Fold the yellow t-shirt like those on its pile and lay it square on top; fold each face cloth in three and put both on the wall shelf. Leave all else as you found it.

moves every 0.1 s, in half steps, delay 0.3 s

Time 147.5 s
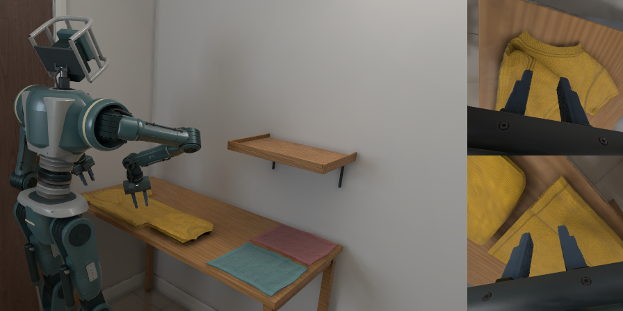C514 R413668655518597517405522479034e464581616 L332668720523593530554462575034e294641638

R505496521500530507500 L512496519494498502500
R505496521502530509500 L512496519495498504500
R504498519503530508500 L513496520495500504500
R506498518502528506500 L513498518495500504500
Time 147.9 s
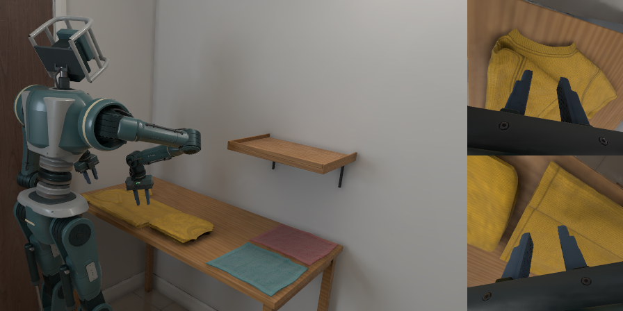C514 R414667659517597515401517501034e464582615 L335668724521594526554467577034e298642645

R504496519500528507500 L512498519497498502500
R505496521500530507500 L512498519497498502500
R505498521503530508500 L513498520495498504500
R504500519503530508500 L514498519495498504500
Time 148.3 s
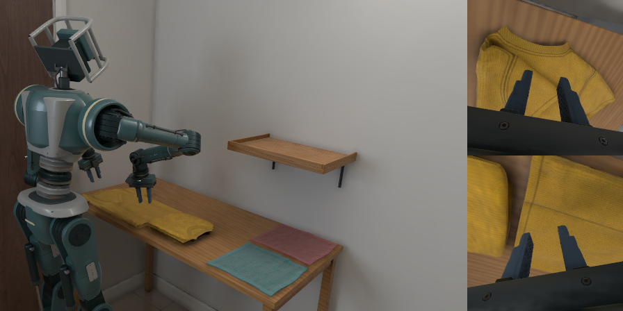C514 R415666662514598513403512519034e464583615 L337667727519595523555470578034e300642650

R504500519500530507500 L513500518494498502500
R505498521500530507500 L512500519496498501500
R504498522500530507500 L512500519497498502500
R504500519502530506500 L512500519495498504500
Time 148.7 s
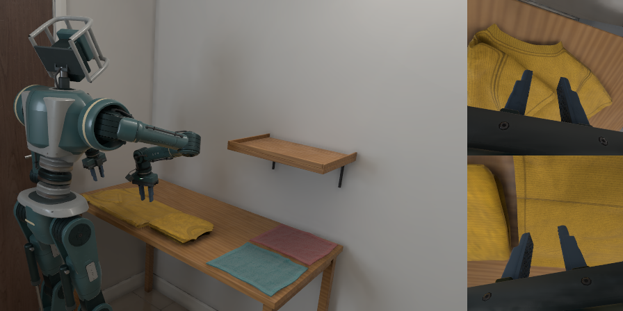C514 R416666667511599512409506540034e464584614 L340667731516597520554474580034e304641656

R504500519501530504500 L514500519495498504500
R504500519500530503500 L514500519497498502500
R505500521500530503500 L512500519497498502500
R507502520500530503500 L512500519497498502500
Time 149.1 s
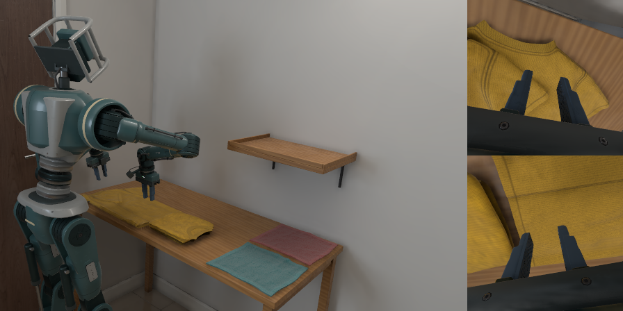C514 R417665671509599510420501560034e463586615 L343667735514598517554478582034e307640661

R507502520500530503500 L512502519495498504500e507490527
R505502521500530503500 L512502519
R504502519500530503500 L513500520497498502500
R504502519500530503500 L514502519497498502500
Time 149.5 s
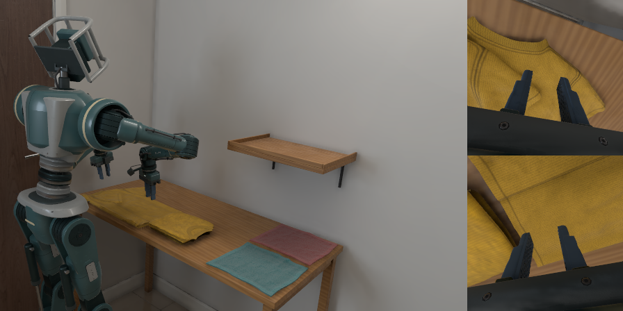C514 R419666675509599508435499576034e462587617 L345667739512598515553481583034e310639667

R504504519498530504500 L513502518497498502500
R505504521498530504500 L512502519497498502500
R507502520500530503500 L512502519495498504500
R507504520500530503500 L513502520495498504500
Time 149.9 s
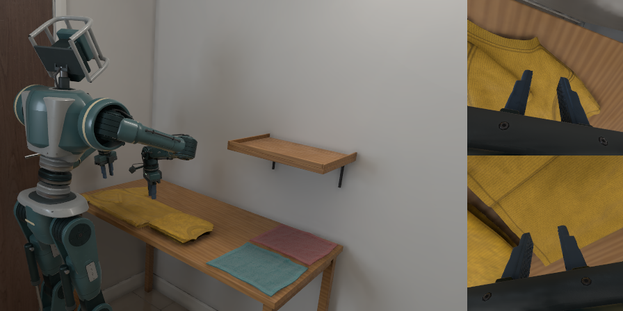C514 R420666680508600506456498590034e459590619 L349668744509599512552485584034e314636673

R505504521500530503500 L514502519497498502500
R504504519500530503500 L512504519497498502500
R504504519500530503500 L512504519497498502500
R504506519500530503500 L513504520497498502500
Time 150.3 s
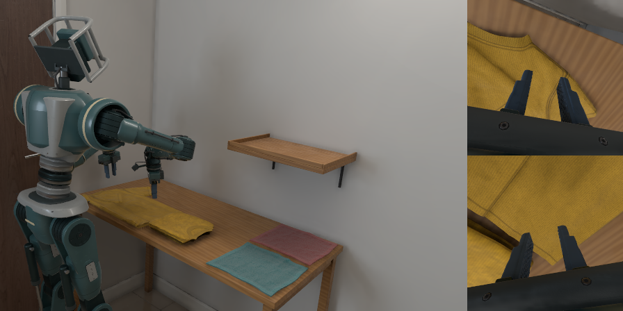C514 R421667684506600503477498597034e457591621 L351668748507599509551489585034e317633678

R505506521500530503500 L514504519497498502500
R505506521500530503500 L513504518497498502500
R505506521500530503500 L512504519497498502500
R505506521500532503500 L513504520497498502500
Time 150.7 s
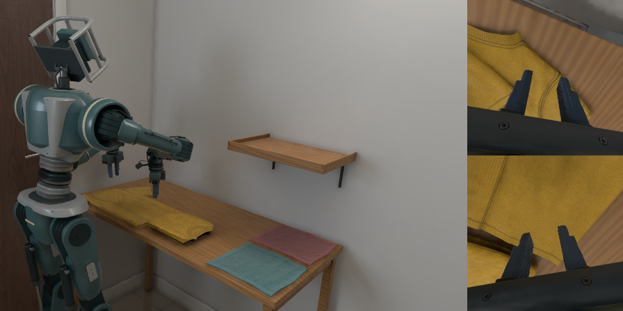C514 R422668687505600502496498600034e455592623 L354669751505600506550492586034e319631682

R505508521500530503500 L513504520497498502500
R504508519500530503500 L513506518495498504500
R503506518500528503500 L510506517
R503506518500524503500 L509504516497498502500
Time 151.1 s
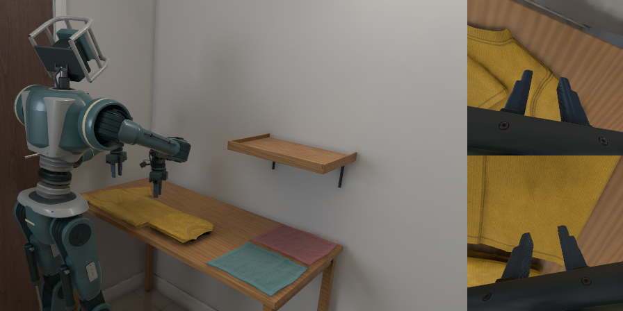C514 R423669692503600501519499598034e452594625 L356670755503600504549495587034e323627686

R502506513498520501500 L507502512
R503504510498516501500 L507502510498498501500
R502502509498512501500 L506504508
R502502506500508500500 L505502506
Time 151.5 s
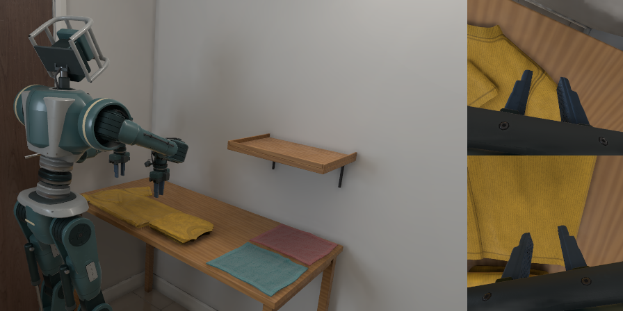C514 R424670695501600500538499593034e450595627 L359671759501600501548499588034e326622691

hold
hold
hold
B502500495
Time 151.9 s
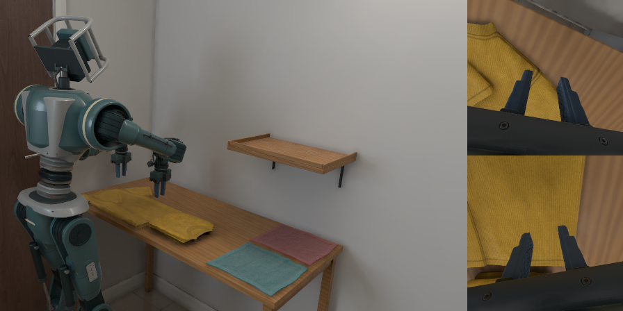C514 R425671697500600499547501588034e448596629 L360671761500600500547500588034e327620693

B507500481
B513500462
R504502502 L503500500498500501500 B517500449
L503500500 B518500447
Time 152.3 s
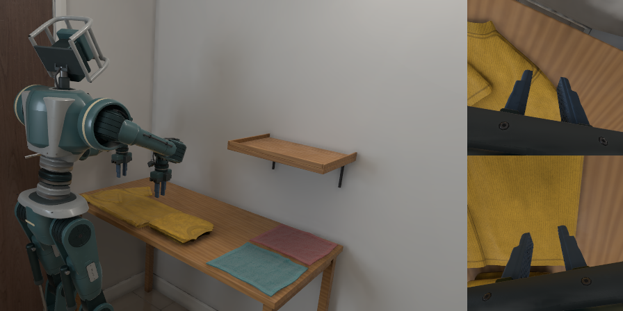C514 R427671696501600500549500587034e449596627 L364671761501600500549499587034e330620694

B515500457
B508500475
hold
hold
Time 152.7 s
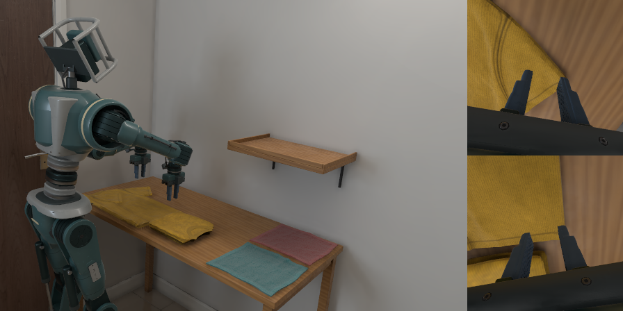C514 R443671690500600499559500580034e455596620 L389671762500600499560501580034e344620700

hold
hold
hold
hold
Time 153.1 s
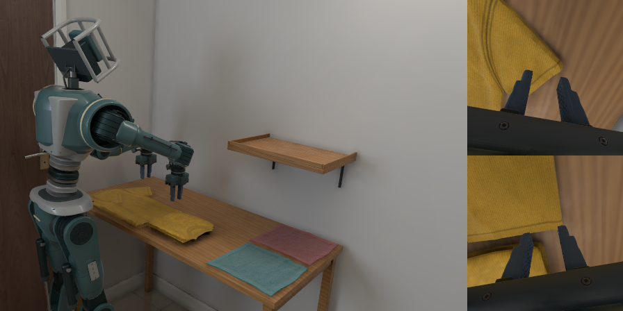C514 R446671688500600500562500579034e456596617 L393671762500600500562500578034e349620701

R500500500
R500508500 L500508500
R502516499 L501516502
R502524499 L501524502
R503530500 L502528503
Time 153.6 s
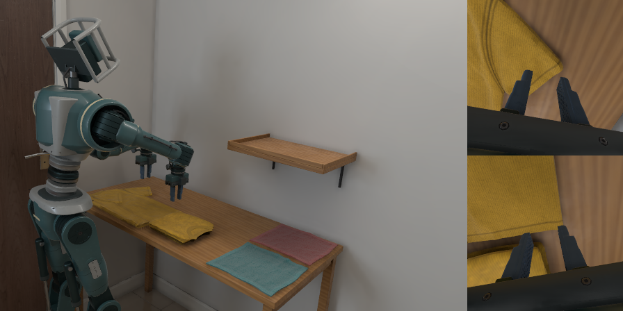C514 R446671688500600499562500579034e456596617 L393671762500600500562500578034e349620701

R503534500 L502532503
R502534499 L502534506
R503534500 L501534504
R503534500503502500500 L501534504
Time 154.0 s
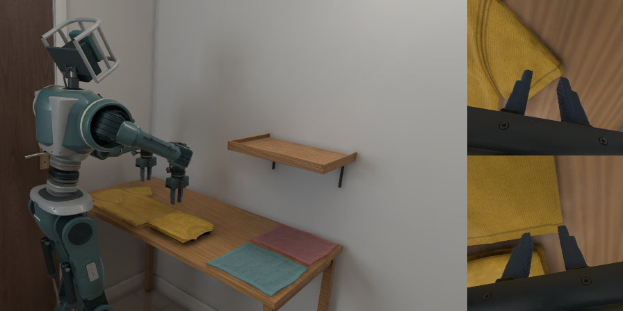C514 R446677688500600499561500579034e454599617 L394677762500600499562501578034e350619702

R502528499 L502526503
R502518499 L501518502
R500510500 L500510500
hold
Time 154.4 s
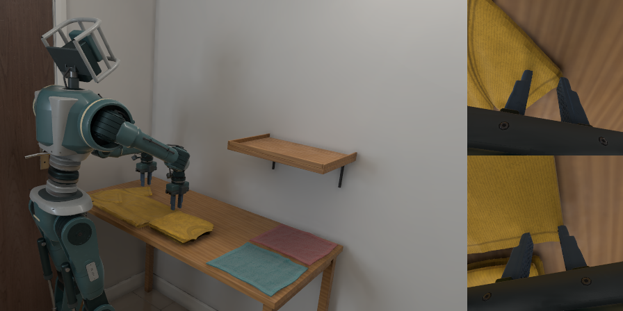C514 R447683688500600500562500579034e452601618 L394683763500600499562501578034e351618703

hold
hold
R500500500 L500502500
R500504500 L500504500
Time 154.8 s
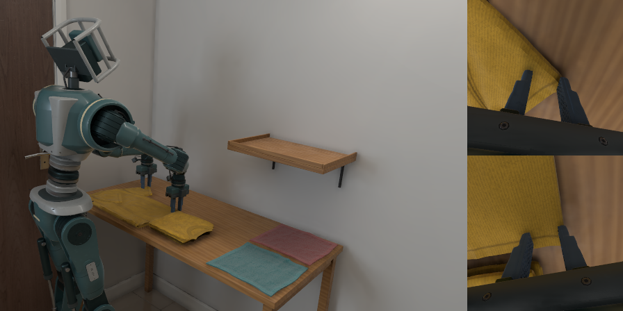C514 R447686688500600500562500578034e451602618 L394686763500600500562500578034e351617704

R500506500 L500506500
R500508500 L500506500
R500508500 L500506500
R500508500 L500506500
R500506500 L500508500
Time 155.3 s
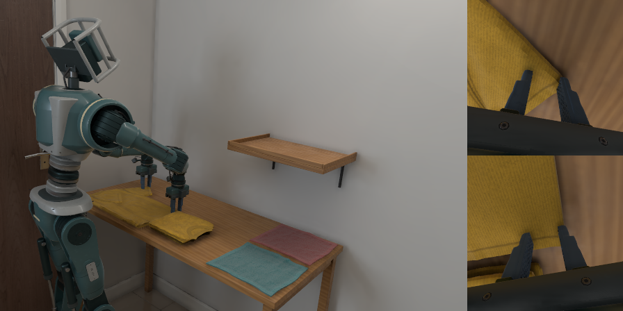C514 R447687688500600501562500578034e451603618 L394687763500600500562500578034e351616704

R500506500 L500508500
R500506500 L501506502
R500508500 L501506502
R500508500500500500496 L500508500500500500496
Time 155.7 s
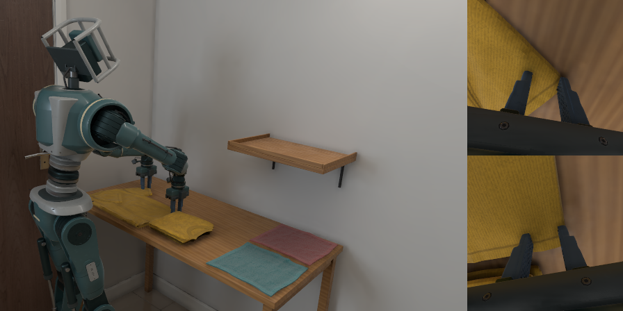C514 R447688688500600500562500578034e450603618 L394688763500600499562500578034e351616704

R499508498 L498508497
R498508497498500501495 L496508495500500500494
R496506495
R496508495500500500496 L496508495500500500496
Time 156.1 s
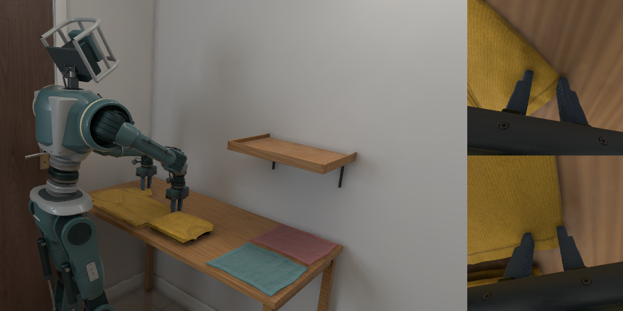C514 R447688688500600501562499579030e450603619 L394688763500600500562500578030e352615704

R497508492 L495508494
R497506492498500501495 L495508494498500501496
R497508492 L495508494
R498508494500500500496 L495510494498500501496
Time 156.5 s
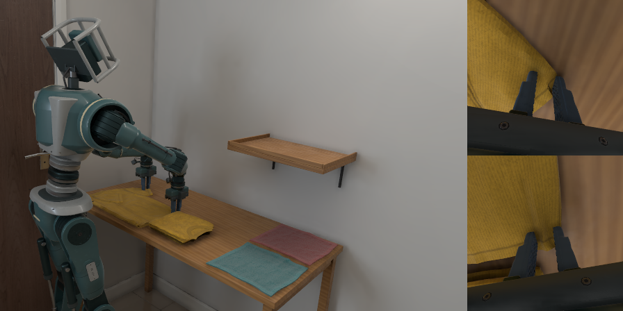C514 R446688688500600501562499579022e450603618 L394688763501600501562499578022e351617703

L494508492
R497508492498500501493 L494508492498500501493
R494508489497500500493 L494510489498500501493
R496508491 L496510491
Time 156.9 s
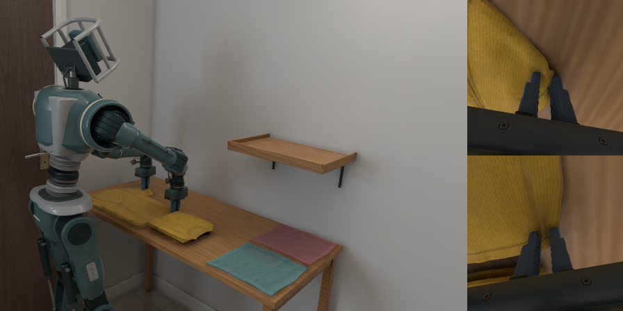C514 R446688687500600501562499579014e451603617 L393688762501600500562500579014e350618703

R498508494500500500495 L495510494500500500495
hold
L496508495
hold
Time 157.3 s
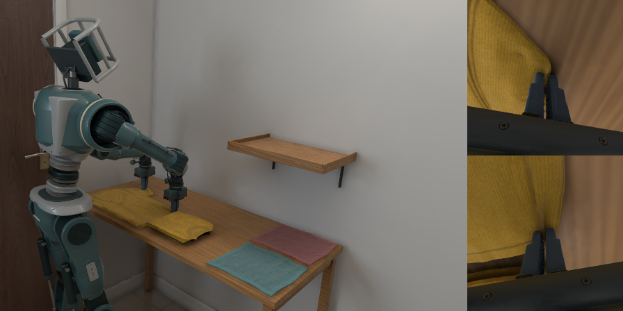C514 R445688686501600500562499579003e451604617 L392689761501600500562500579003e349620701

hold
hold
R498506497498502501500 L498502494498500504500
R496506495 L497494492
R496504495 L497482492
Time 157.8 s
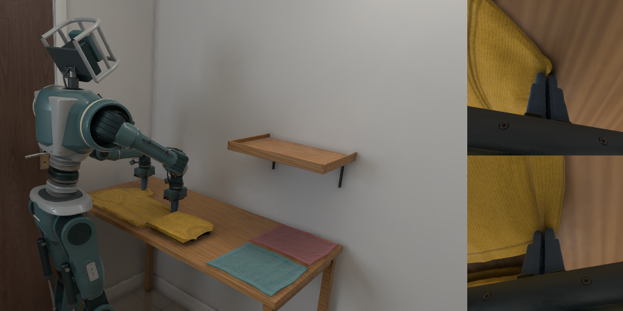C514 R445688686500600501562499579003e452604616 L392688761501600501562499579002e349621701

R498500494499500498500 L494474492502500499500
R498496494500500497500 L492466489503500498500
R498494494503500498500 L489464486503500498500
R498490494505500496500 L487458482505500496500
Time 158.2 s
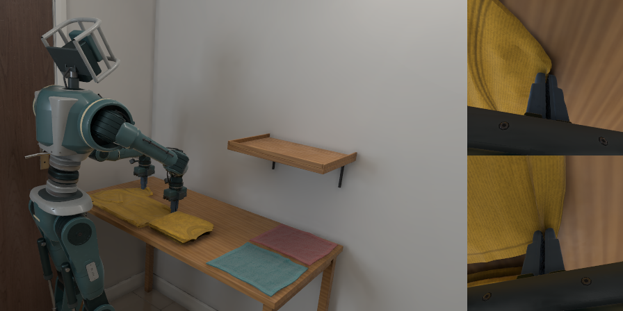C514 R445688685500600500562499578003e452604616 L391685760500600500562500579002e348623699

R495488494505500496500 L485454479505500496500
R495488494505500496500 L481454474505500496500
R495490494505500496500 L479458471505500496500
R495490494505500496500 L476462468505500496500
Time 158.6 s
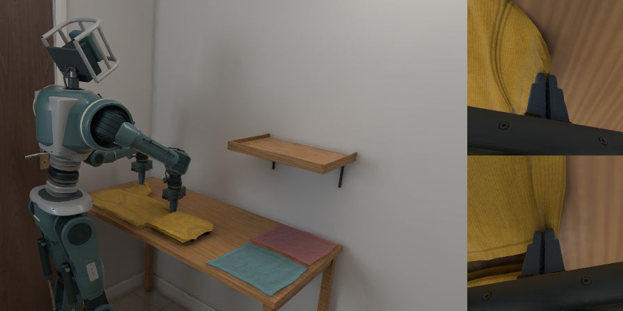C514 R444686684503600503562496578003e454603613 L388676756502600504562495578002e343628693

R494490492505502496500 L475464466503500498500
R493490490505500496500 L474468465503502498500
R493492490505500496500 L473472463505502496500
R493492490506500495500 L473478463505500496500
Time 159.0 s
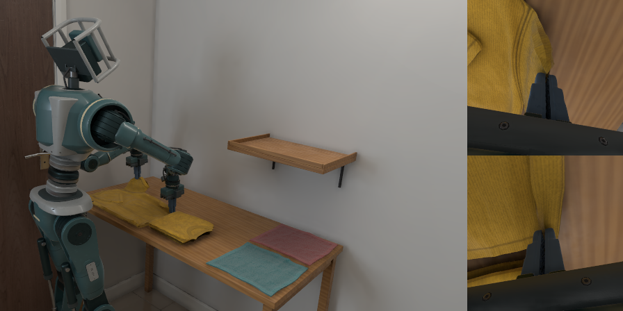C514 R443684683505600506562492578003e456602611 L384669751505600507562491578002e339632688

R493492490506500495500 L471482461505500496500
R493494490504500495500 L469486461505500496500
R493494490504500495500 L467488459505500496500
R492496489505500496500 L469494461503500498500
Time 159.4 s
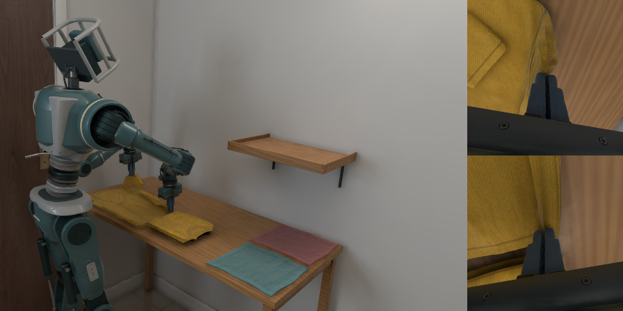C514 R441682681508599511562487578003e459601608 L378663743508599511562487578002e334636682

R492496489505500496500 L470498460503500498500e463512460
R492498489505500496500 L470504460505500496500e461512457
R493498490505500496500 L470508460505500496500e461510451
R493500490505500496500 L471512461504500495500e463508447
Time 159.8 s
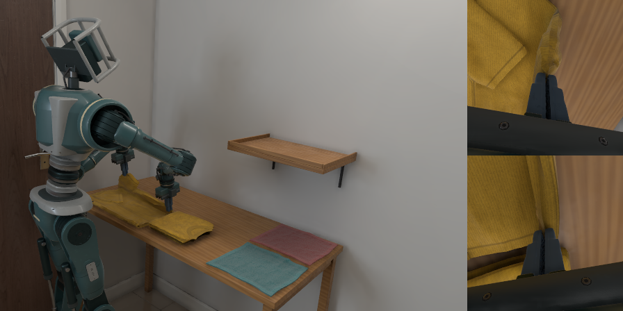C514 R440681679511598514561482577003e460601606 L371661735510598514561483577002e328640673

R493500490505500496500 L471516461505500496500e461506447
R493502490505500496500 L472522466505500496500
R494502492505500496500 L473526467505500496500
R494502492505500496500 L475528469505500496500
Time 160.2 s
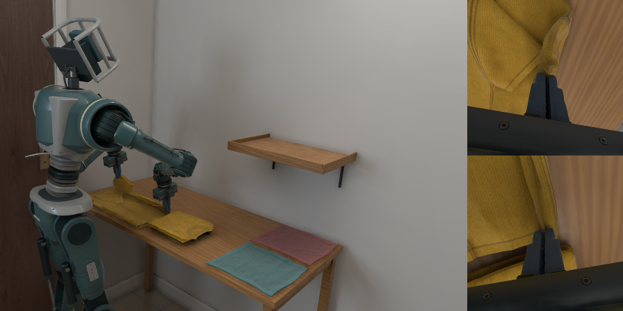C514 R438681677514597518561478576003e461602603 L364663726514597518561477576002e317642661

R495504494505500494500 L477532469505500496500
R495506494505500494500 L480536473505500496500
R495508494505502496500 L481540477505500496500
R498506494503500498500 L483540480505500496500
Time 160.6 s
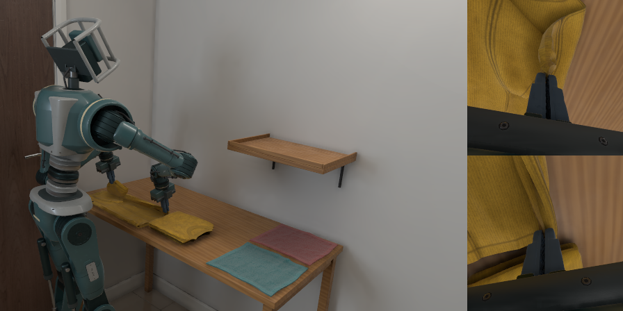C514 R436681675517596521560473575003e461603601 L359669719516596521560473575002e310642649

R496506495503500498500 L488538484505500496500
R498506497503500498500 L490532487
R499506498503500498500 L493528490503500498500
R500504500503500498500 L495522494
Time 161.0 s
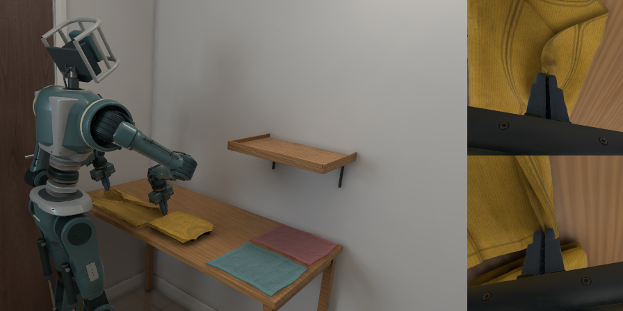C514 R436683674519595524559470575003e461604600 L355676715518595524559470575002e305640642

R499504498 L496518495
L499510498
hold
hold
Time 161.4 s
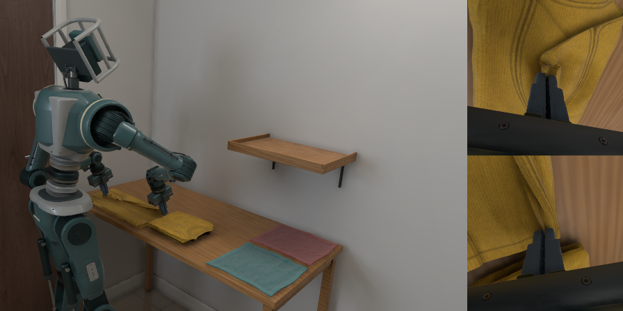C514 R435684674521594526559467574003e461605599 L354682713519595526559467574002e302638636

hold
R500498500498500501514 L500500500500502497514
R500498500495500504500 L500500500499502498500
R500498500492500506500 L498500501496500501500
R499500498490500507500 L497500500494500505500
